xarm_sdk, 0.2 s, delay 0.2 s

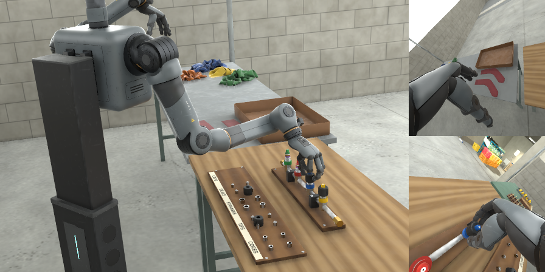R 432 -540 102, -2 0 -100, -20 -98 1, 39, tips 17 18 124, 26 74 124, 6 75 124, -13 40 67. L 560 231 530, 0 0 -100, -100 0 0, 96, tips 17 13 122, 29 -106 123, 6 -107 125, -18 -107 121. Base. Camera -1036 -1279 841, 73 59 -34, 61 -79 -7
right.set_servo_cartesian([431.5, -540.3, 102.3, 179.6, 0.9, -11.7])
right.set_gripper_position(350)
right.move_thumb(17.0, 18.4, 123.5)
right.move_index(26.0, 74.2, 124.2)
right.move_middle(5.6, 74.5, 124.2)
right.move_ring(-13.1, 39.8, 66.9)
left.set_servo_cartesian([559.9, 230.6, 530.2, 179.9, -0.1, -90.0])
left.set_gripper_position(850)
left.move_thumb(17.0, 12.7, 122.0)
left.move_index(29.1, -106.0, 123.5)
left.move_middle(5.6, -106.9, 124.6)
left.move_ring(-18.0, -107.0, 121.0)
base.move(0.0, 0.0, 0.0)

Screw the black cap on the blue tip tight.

right.set_servo_cartesian([432.7, -539.4, 101.4, 180.4, 0.7, 39.5])
right.move_thumb(17.1, 18.2, 123.5)
right.move_index(26.3, 73.7, 124.2)
right.move_middle(5.6, 73.9, 124.1)
right.move_ring(-13.1, 39.8, 66.2)
left.set_servo_cartesian([560.5, 230.2, 530.1, 180.0, 0.0, -90.0])
